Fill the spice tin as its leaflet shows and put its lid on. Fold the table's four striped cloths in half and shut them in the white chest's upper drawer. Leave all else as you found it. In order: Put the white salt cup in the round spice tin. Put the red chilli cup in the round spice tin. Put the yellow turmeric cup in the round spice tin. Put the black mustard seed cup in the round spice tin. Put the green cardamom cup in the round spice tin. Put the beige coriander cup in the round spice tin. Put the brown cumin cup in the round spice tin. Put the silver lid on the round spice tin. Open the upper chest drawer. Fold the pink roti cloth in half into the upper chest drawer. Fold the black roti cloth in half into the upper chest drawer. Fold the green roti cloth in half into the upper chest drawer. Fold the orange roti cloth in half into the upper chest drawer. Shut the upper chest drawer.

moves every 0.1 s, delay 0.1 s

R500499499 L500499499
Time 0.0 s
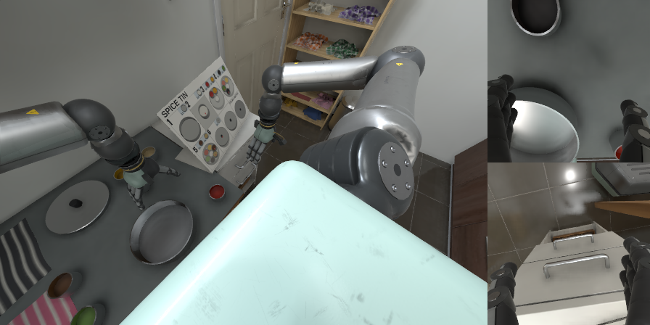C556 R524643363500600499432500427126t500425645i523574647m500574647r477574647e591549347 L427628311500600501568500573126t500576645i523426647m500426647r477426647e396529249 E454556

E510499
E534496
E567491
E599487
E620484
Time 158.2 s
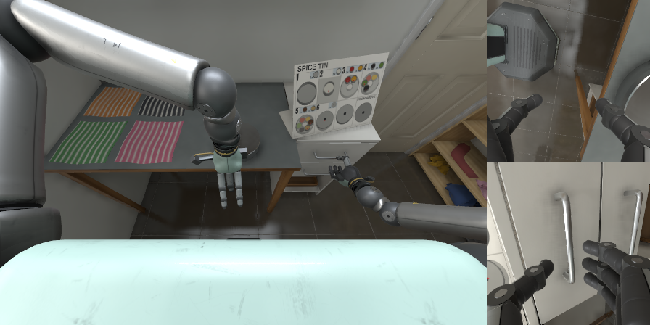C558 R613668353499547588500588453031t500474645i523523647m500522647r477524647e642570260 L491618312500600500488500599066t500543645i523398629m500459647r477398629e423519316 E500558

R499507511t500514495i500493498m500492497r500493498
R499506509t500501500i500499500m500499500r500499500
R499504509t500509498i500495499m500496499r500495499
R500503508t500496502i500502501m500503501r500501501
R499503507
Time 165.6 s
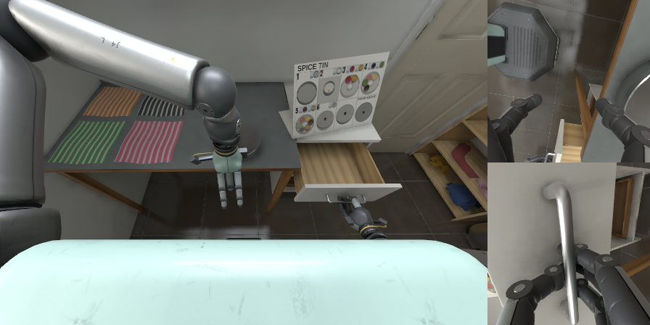C558 R613675308500547588500588453000t500497641i523495644m500508647r477495644e643574245 L491618312500600500488500599066t500543645i523398629m500459647r477398629e423519316 E500558

Ri500492496
R499499493t500521486
hold
Rt500522485r500493496
R499498491
R499498489
R499499485
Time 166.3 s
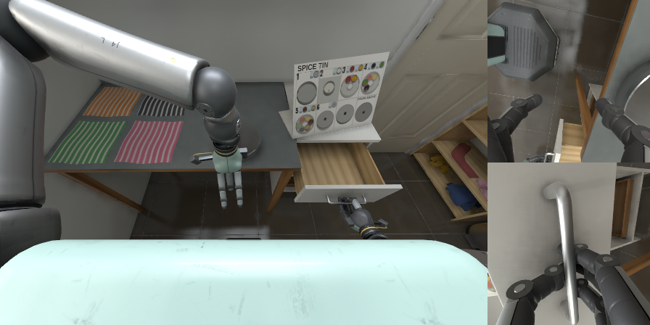C558 R613675307500547588500588453000t500498641i523496644m500508647r477496644e643574245 L491618312500600500488500599066t500543645i523398629m500459647r477398629e423519316 E500558

R499499483r500493497
R499499483
R499499486
Rt500522484
hold
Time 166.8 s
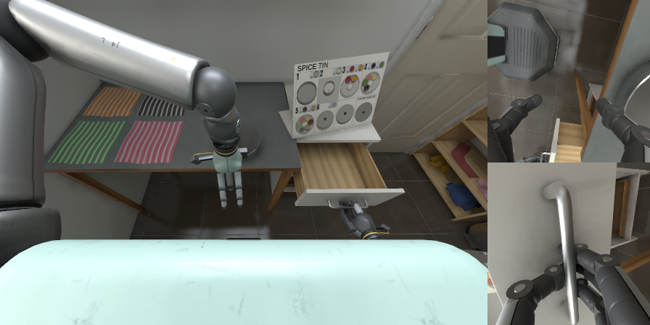C558 R613675303499547588500588453000t500498641i523496644m500508647r477496644e643575244 L491618312500600500488500599066t500543645i523398629m500459647r477398629e423519316 E500558

Rt500523484m500480491
Ri500493497
R499499493
R499499491
R499499489i500492496m500479490
R499499485t500523483
R499499483e500501492
R499499484500499500500i500493496r500494497e501499491
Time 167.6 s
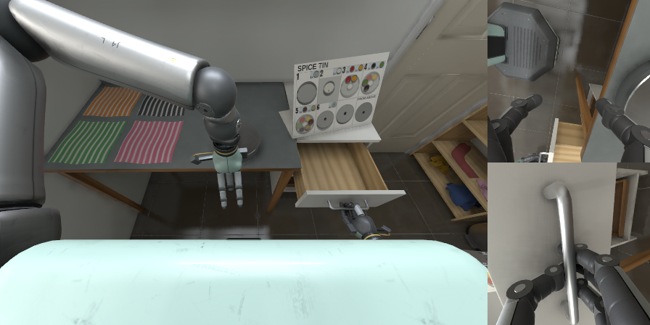C558 R613675301500547588500588453000t500498641i523496644m500508647r477496644e643575242 L491618312500600500488500599066t500543645i523398629m500459647r477398629e423519316 E500558

R499499486e500500494
hold
hold
R499499494i500494497
Rt500524483
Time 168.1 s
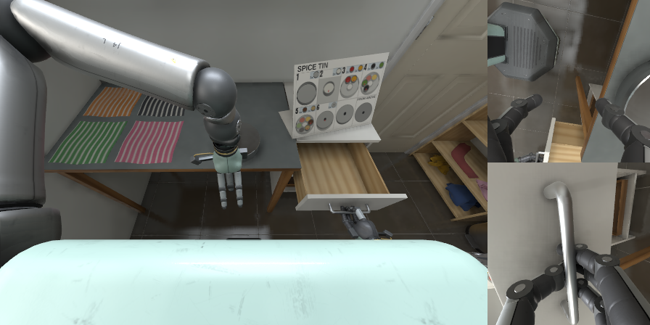C558 R613675298499547589500589453000t500498641i523496644m500508647r477496644e643576241 L491618312500600500488500599066t500543645i523398629m500459647r477398629e423519316 E500558

hold
R499499492t500524482
R499499489
R499499485
R499499482
R499499483
R499499487e501499493
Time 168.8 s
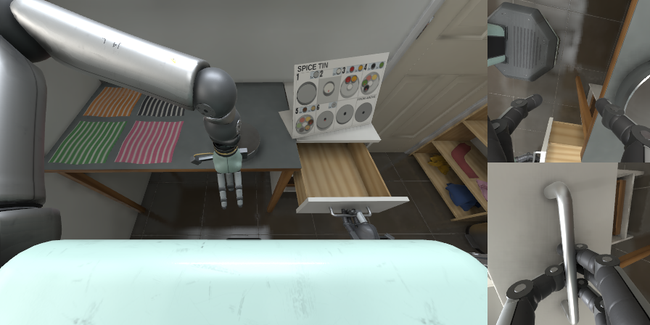C558 R613675294499547588500589453000t500498640i523496644m500508647r477496644e643576240 L491618312500600500488500599066t500543645i523398629m500459647r477398629e423519316 E500558

R499499491r500495498
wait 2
Ri500494498r500494497
R499499493
R499499492t500524481
R499499489i500493496
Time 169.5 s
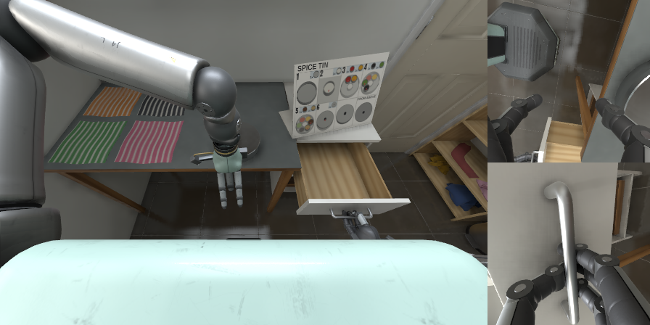C558 R613674293499547589500589453000t500498640i523496645m500508647r477496645e643576238 L491618312500600500488500599066t500543645i523398629m500459647r477398629e423519316 E500558

R499499485
R499500482
R499500484i500494497
R499499487e500500494
R499499490
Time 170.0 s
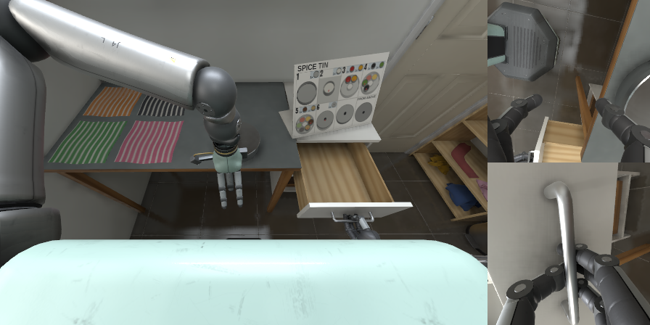C558 R613674289499546589500589454000t500499640i523496645m500508647r477496645e643577237 L491618312500600500488500599066t500543645i523398629m500459647r477398629e423519316 E500558

hold
Rt500524481
Rr500495498
Rt500519486i500496498m500484493r500496498
R499500496t500507496i500499499m500494498r500499499
R499500497t500499500i500501500m500501500r500500499
R499499498r500501500
Rt500500499i500501500r500501500
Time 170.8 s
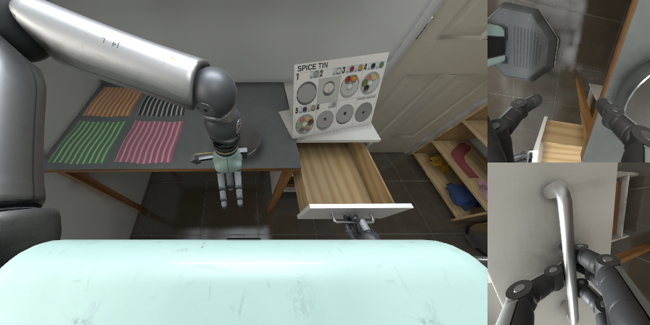C558 R613675289499547588500588453000t500496641i523498645m500511648r477498645e643576237 L491618312500600500488500599066t500543645i523398629m500459647r477398629e423519316 E500558

Rt500500499i500501500m500500499r500501500
Rt500498499i500503500m500502499r500503500
Rt500491502i500510501m500505500r500511501
Rt500482503i500518501m500508499r500519501
Rt500479504i500518502m500510500r500519502
Ri500517501r500516501
Rt500491502m500505500
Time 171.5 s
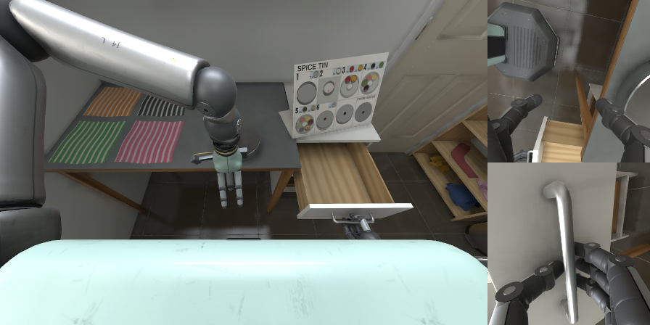C558 R613675288499547588500588453020t500481643i523514646m500519647r477515646e643576237 L491618312500600500488500599066t500543645i523398629m500459647r477398629e423519316 E500558

Rt500492502
Rt500492502
Rt500491502
Rt500490502
Rt500490502
Rt500489502
Rt500489503
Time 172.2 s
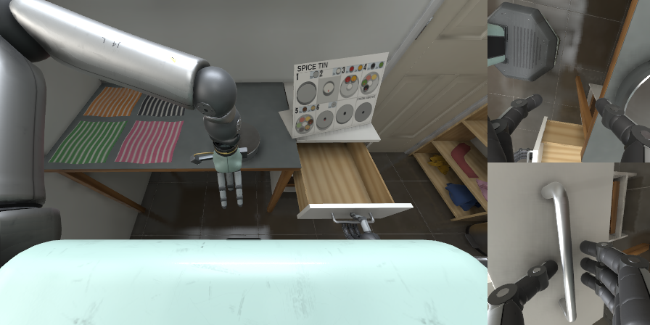C558 R613675288499547588500588453028t500476644i523522646m500522647r477522646e643576237 L491618312500600500488500599066t500543645i523398629m500459647r477398629e423519316 E500558

Rt500489503
Rt500488503
Lt500505501i500504503m500495501r500504503
Rt500488502 Lt500514503i500512509m500485502r500513510
Rt500487502 Lt500523502i500522514m500474501r500522514
Lt500526500i500524514m500473499r500524514
Lt500519498
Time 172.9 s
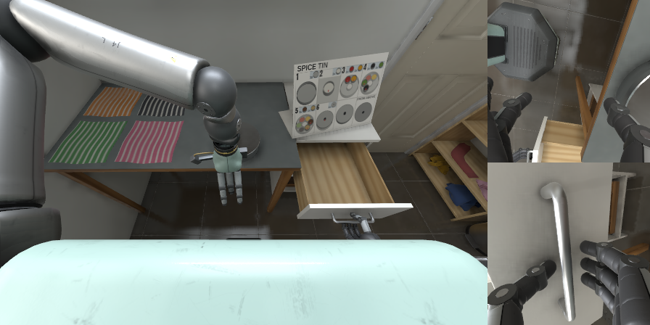C558 R613675288499547588500588453030t500475644i523522646m500522647r477522646e643576237 L491618312500600500488500599117t500566648i523420644m500432648r477420644e423519317 E500558

Rt500487503 Lt500512498m500490498
Lt500507498
Rt500487503
Rt500486502 Lt500501499i500503501m500501500r500503501
R500497504 Lt500496499i500506500m500505500r500506500
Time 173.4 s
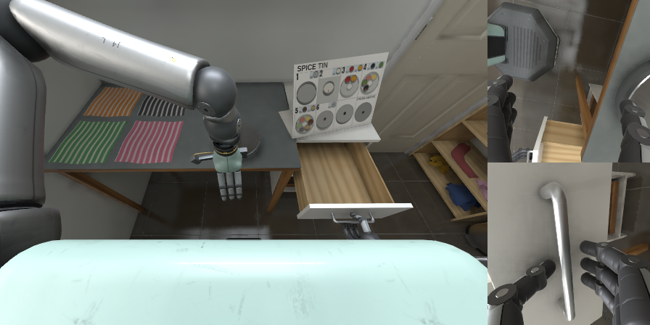C558 R613675287499547588500588453030t500474645i523522646m500522647r477522646e643577237 L491618313500600500488500599126t500575645i523426647m500426647r477426646e423519317 E500558

R500496503t500486502 Lt500492500i500509500m500508500r500509500
R499494499 Lt500490499i500510499m500510499r500510499
R499493495 Lt500490499i500510499m500510499r500510499
R499491490t500490502 Lt500492500i500510500m500510500r500510500
R499488487t500495501 Lt500493500i500510500m500510500r500511500
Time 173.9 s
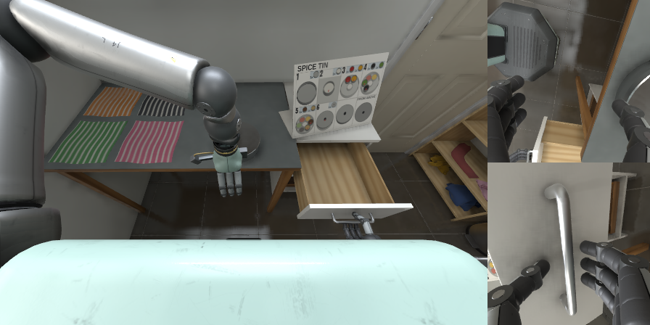C558 R613672285499547588500588453041t500463647i523522646m500522647r477522646e644575236 L491618312500600500488500599104t500562645i523441646m500441647r477441646e423519316 E500558

R499482487499500500500t500506499 Lt500494500i500511500m500511500r500511500
R500474490498500500500t500511498 Lt500493500i500512500m500512500r500512500
R500466495498500500500t500513498 Lt500493499i500512500m500512500r500512500
R500460499498500500500 Lt500492499i500511500m500512500r500511500
R500457501497500500500 Lt500491499i500505500m500505500r500505500
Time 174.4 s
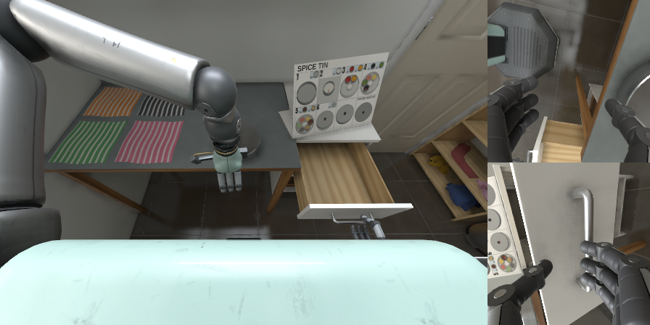C558 R614655281499551586500586449031t500474645i523522646m500522647r477522646e647560235 L491618312500600500488500599075t500552645i523459647m500459647r477459646e423519316 E500558

R500459504497500500500 Lt500491500i500505500m500505500r500504500
R500465514497500500500 Lt500490500
R499474524496499500500 Lt500499500i500502500m500502500
R499482534495499500500 Lt500489499i500507499m500507499r500508499
R500487540495500500500 Lt500498500i500501500m500501500r500501500
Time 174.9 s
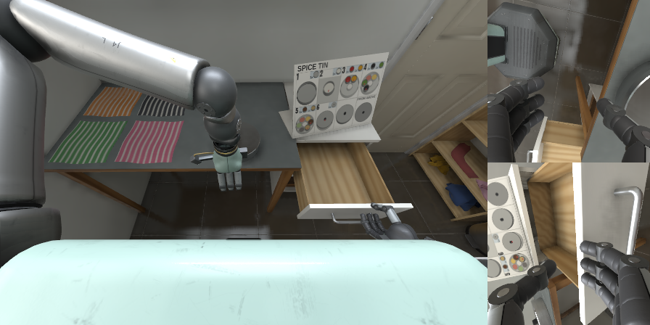C558 R614641294499557582501582443029t500475645i523522646m500522647r477522646e647535235 L491618312500600500488500599060t500542645i523464646m500464646r477464646e423519316 E500558

R500488544494500500500 Lt500495500i500499500
R499489545494500500500
R497490543494500500500 Lm500498500
R494492541494500500500
R491494541494500500500
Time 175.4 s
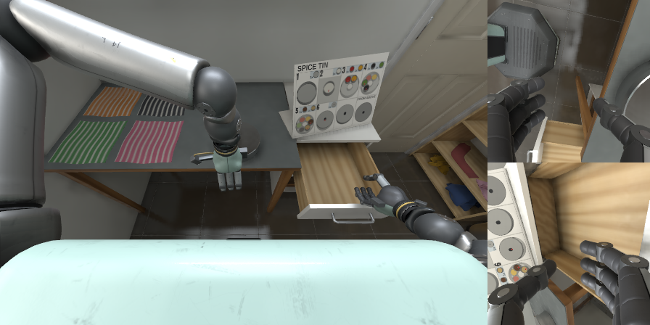C558 R612637315499565576500576435029t500476645i523522646m500522647r477522646e644525234 L491618312500600500488500599060t500540645i523462646m500463647r477463646e423519316 E500558

R489495543494500500500
R488495543494500500500
R487495543494500500500
R487495541494500499500
R486495539494500499500
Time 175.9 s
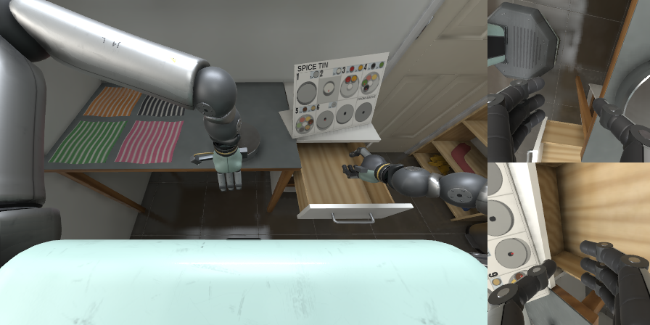C558 R605635341500573568501568427029t500476645i523522646m500522647r477522646e647539239 L491618312500600500488500599060t500539645i523462646m500462647r477463646e423519316 E500558

R481494533493500500500
R475492525492500500500
R467489516491500500500
R461488509490500499500
R461489505491500499500
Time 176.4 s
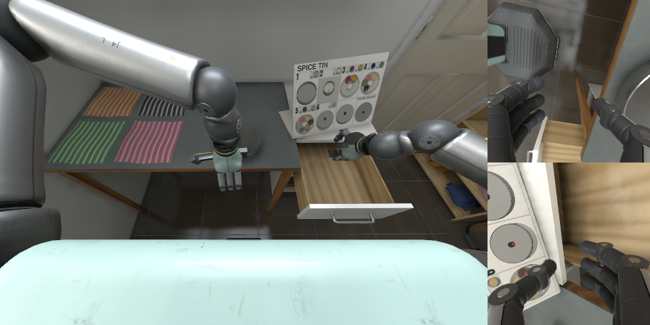C558 R589630352499583556500556417029t500476645i523522646m500522647r477522646e643569256 L491618312500600500488500599060t500539645i523462646m500462647r477463646e423519316 E500558

R463489504492500499500e476526552
R466490503493499499500e479503549
R471491503494499499500e485481543 L498499499
R476493502494500500500e490470535 L498499500
R477492501494500500500e488469533 L497499501
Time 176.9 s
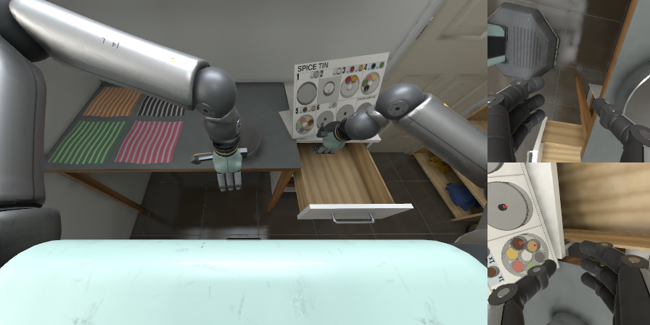C558 R575626354499588547501547412029t500476645i523522646m500522647r477522646e634568279 L491618312500600500488500599060t500539645i523462646m500462647r477463646e423519316 E500558

R473491501494500500500e483467535 L492499505500501500500
R467490501493500500500e479464537 L484499511500502500500
R463489500492500500500e473463538 L475499518500502500500
R461489498491500500500 L469499523500503499500
R461489497491500500500 L465498527500504499500
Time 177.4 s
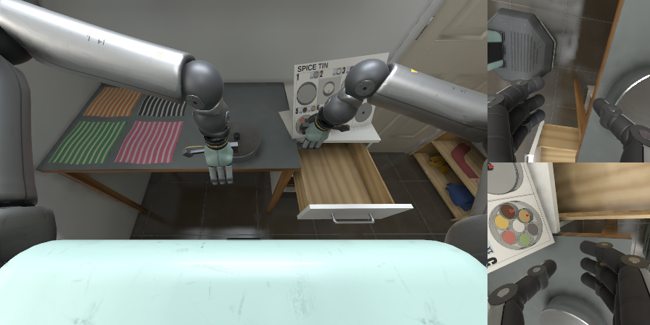C558 R557622354499594534501534406029t500476645i523522646m500522647r477522646e622550298 L481618320500600500491500600060t500539645i523462646m500462647r477463646e413520313 E500558

R461489497491500500500e465466529 L464497528500504500500
R461490496491500500500e463466526 L466498527500504501500
R462490496492500500500e463470522 L468498525501503500500
R460492496492500500500e460471520 L474498523501503500500
R459494496493500500500e458468516 L482499518
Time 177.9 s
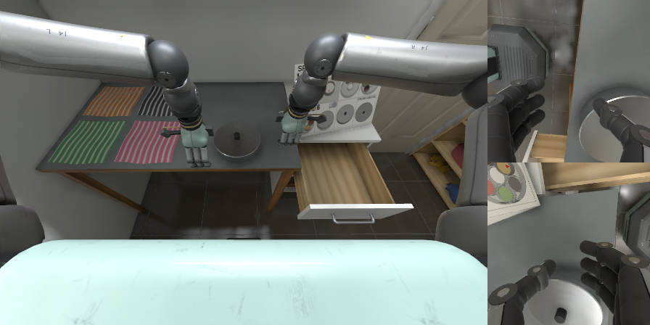C558 R534617351500598517501517402029t500476645i523522646m500522647r477522646e602533311 L463617336500600500499500600060t500539645i523462646m500462647r477463646e401520306 E500558

R458497495494499500500e455469513 L489499514
R457498494495499500500e454472510 L495499511
R456498494495500501500e452474507 L499499510
R456499494495500501500e454486507 L500499509
R456499494495500500500 L500499509
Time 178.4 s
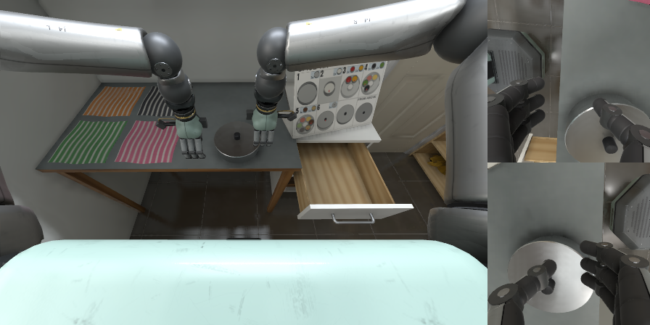C558 R513617349500600508501508400029t500476645i523522646m500522647r477522646e577519317 L461617342500600500499500600060t500539645i523462646m500462647r477463646e401520307 E500558

R455499494495500500500 L499499509
R460500494495500501500 L499500508
R466500494496500501500e467502502 L500499506
R478499496e474496499 L501499504
R490498498499500500500e485494497 L501499501
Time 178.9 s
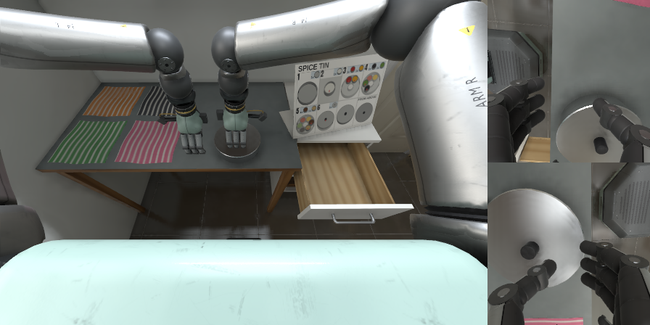C558 R494617346500600501501501400029t500476645i523522646m500522647r477522646e558519318 L460617346500600500499500600060t500539645i523462646m500462647r477463646e402521307 E500558

R496499498e493497498 L501499500
hold
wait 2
R501499499
hold
R503499499 L502499499
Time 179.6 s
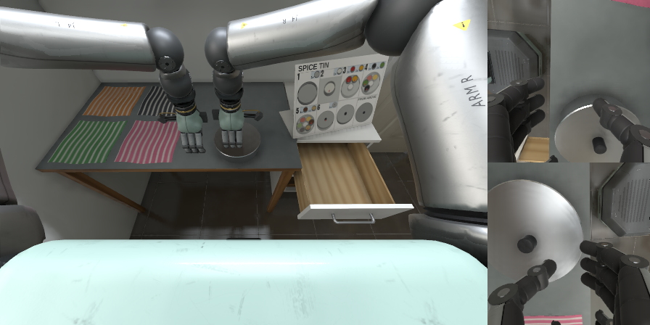C558 R492617346500600500501500400029t500476645i523522646m500522647r477522646e557518318 L460617346500600500499500600060t500539645i523462646m500462647r477463646e402521307 E500558

L503499499
hold
hold
hold
B500501500
B502506500
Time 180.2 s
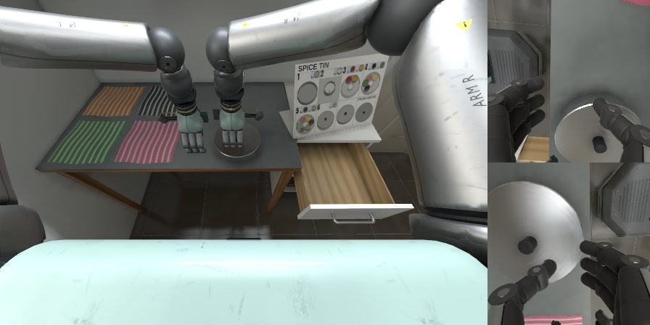C558 R493617346500600500501500400029t500476645i523522646m500522647r477522646e557518318 L460617346500600500499500600060t500539645i523462646m500462647r477463646e403521308 E500558

B505515500
B508526500
B510536500
L496500499 B513545500
B515551500
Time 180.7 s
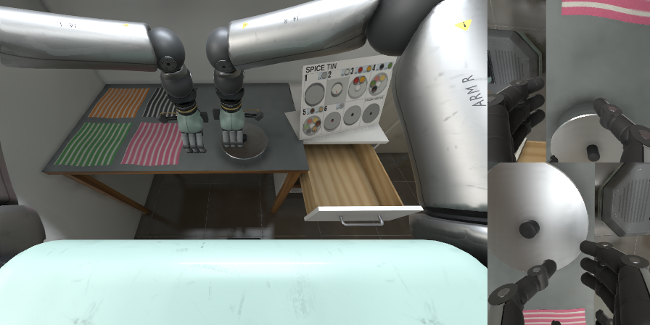C558 R493617346500600500501500400029t500476645i523522646m500522647r477522646e556518318 L460617346500600500499500600060t500539645i523462646m500462647r477463646e402521308 E500558

B517558500
B518561500
B519563500
B519564500
B518563500
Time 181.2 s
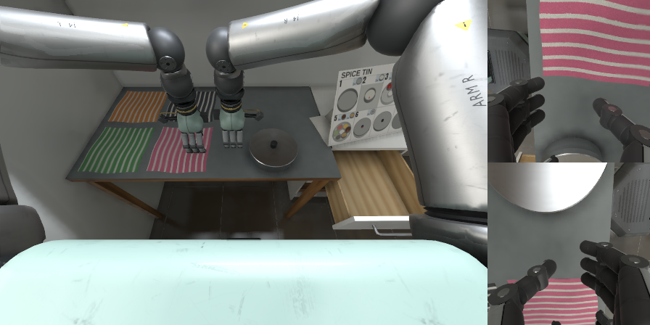C558 R493617346500600500501500400029t500476645i523522646m500522647r477522646e557518318 L460617346500600500499500600060t500539645i523462646m500462647r477463646e402521308 E500558

L500499499 B517559500
B517556501
B515550500
B512542500
B510533500
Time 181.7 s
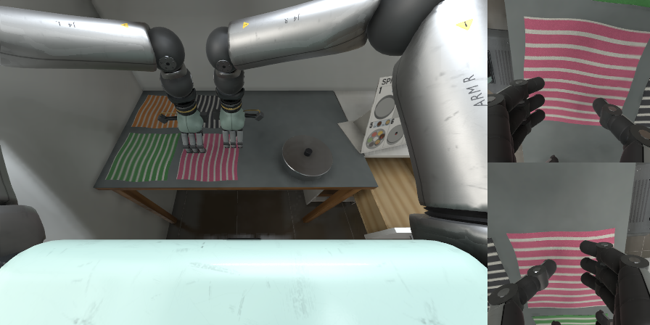C558 R493617346501600500501500400029t500476645i523522646m500522647r477522646e556518318 L461617346500600500499500600060t500539645i523462646m500462647r477463646e401521308 E500558

B507523500
B504514500
hold
hold
hold
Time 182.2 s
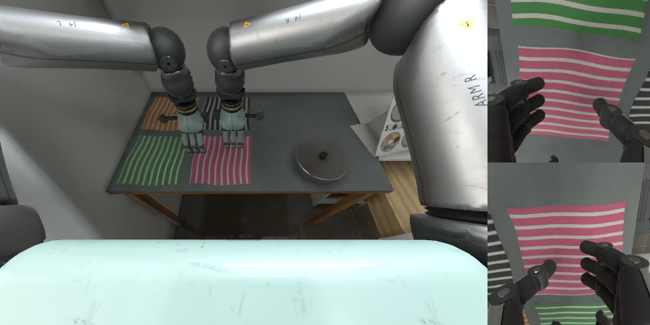C558 R494616346500600500501500400029t500476645i523522646m500522647r477522646e558518317 L461617346500600500499500600060t500539645i523462646m500462647r477463646e404520307 E500558

hold
hold
hold
hold
hold
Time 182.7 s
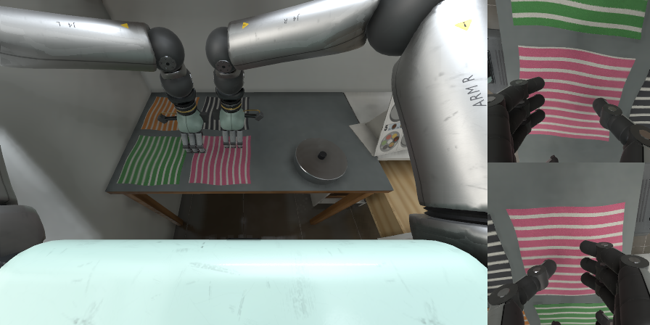C558 R493617346500600500501500400029t500476645i523522646m500522647r477522646e557518318 L460617346500600500499500600060t500539645i523462646m500462647r477463646e403521307 E500558

R502501499t500499500i500501500m500501500r500502500 L501501499t500499500i500501500m500501500r500501500
R501505499t500496500i500505500m500505500r500505500 L501504500t500497500
R501513498t500492500i500508500m500508500r500508500 L502512502t500490499i500505500m500505500r500505500
R502521498t500489500i500511500m500511500r500511500 L503519503t500498500i500501500m500501500r500501500
R504527498t500490500i500510500m500510500r500510500 L504524504t500501500i500501500m500501500
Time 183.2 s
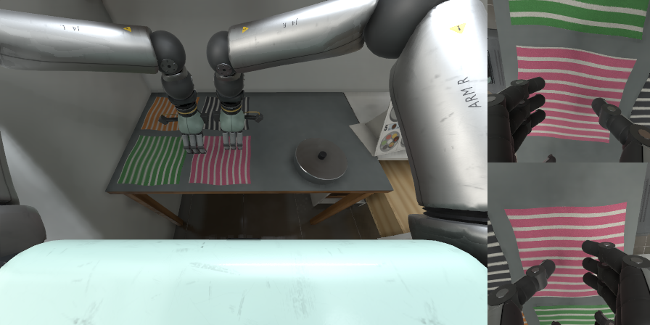C558 R493621346500600500501500400039t500471645i523528647m500528647r477528646e557521319 L461621347500600500499500600053t500535644i523464646m500464647r477465646e404524309 E500558

R504528498 L503526504
R502526498i500503500 L503525503
R501522498 L502521501
R501519499 L501518499
R501517498 L501516499
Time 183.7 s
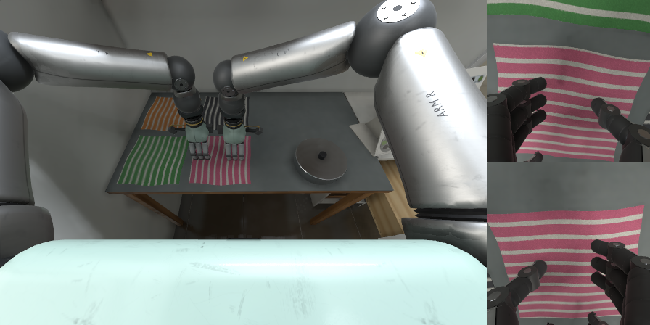C558 R494636345500600500501500400055t500463645i523535646m500536647r477536646e556530321 L462635349500600500499500600055t500537645i523465646m500465647r477464646e406531313 E500558

R501514499 L501514499
R501512499 L500512499
R501508499 L500508499
R501504499 L501503499
L501500499
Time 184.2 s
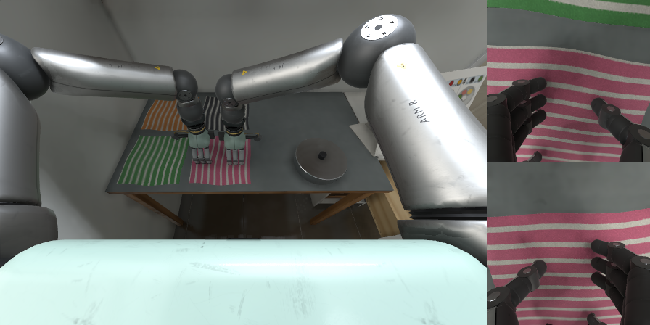C558 R494641345500600500501500400055t500463645i523535646m500536647r477536646e555534322 L462640349500600500499500600055t500537645i523465646m500465647r477464646e407535314 E500558

hold
hold
L501500499
R501500499 L501501499
R501502499 L500502499
R501504499 L500503499
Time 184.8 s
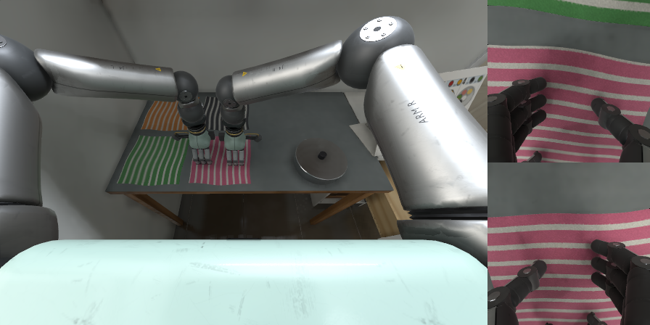C558 R494642345500600500501500400055t500463645i523535646m500536647r477536646e555534322 L462642349500600500499500600055t500537645i523465646m500465647r477464646e407535314 E500558

R500504499 L501504499
R501504499 L501504499e504500502
R501504499 L501504499
R501504499 L501503499
R501503499 L501503498
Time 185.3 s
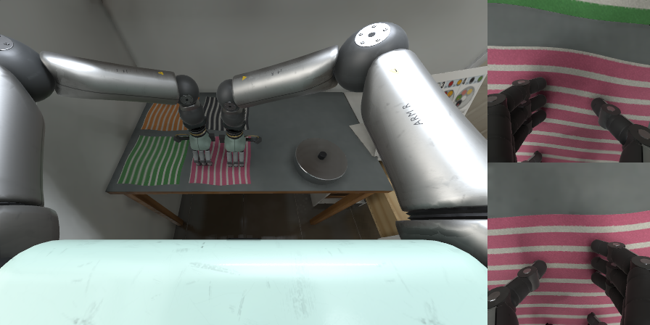C558 R494645345500600500501500400055t500463645i523535646m500536647r477536646e555536322 L462644349500600500499500600055t500537645i523465646m500465646r477464646e407536314 E500558

L500502499
R501502499
hold
Lr500500501
Lt500500501
Rt500502500i500499500m500498500r500499500 Lt500498500i500501500m500501500r500501500
Rt500505500i500495500m500495500r500495500 L500502499500500500500t500495500i500505500m500505500r500505500
hold
